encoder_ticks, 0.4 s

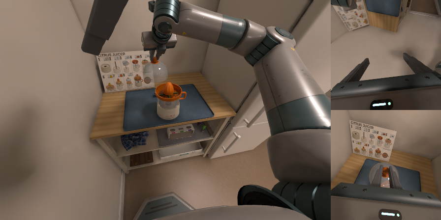R joints 103 30 -79 107 -118 88 70, 720 -85 354, 72 8 -69, 11 -99 0, 21. L joints 159 3 -104 98 126 -115 1, 410 62 550, 38 63 -68, -84 -8 -54, 128. Torso joints 661. Base. Head -12 45. Camera 134 -18 568, 68 -15 -71, -21 -98 0
3225,2385,1144,3269,711,3044,2844,21,3856,2082,868,3163,3478,741,2059,128,661,0,0,2048,1911,2565

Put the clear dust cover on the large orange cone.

3231,2526,1184,3412,791,3019,2779,0,3856,2083,868,3163,3477,741,2059,128,661,0,0,2048,1911,2565
